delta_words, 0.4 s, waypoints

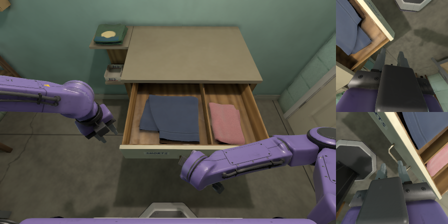R 81 619 188, 0 94 35, 48 -31 82, 33. L -208 507 260, 6 100 6, -77 9 -64, 36. Base. Head 0 55. Camera 1421, 0 82 57, 100 0 0

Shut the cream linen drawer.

R right 30 down 45 tipaway 21 ccw 17 tipright 12 L right 0 B500500500
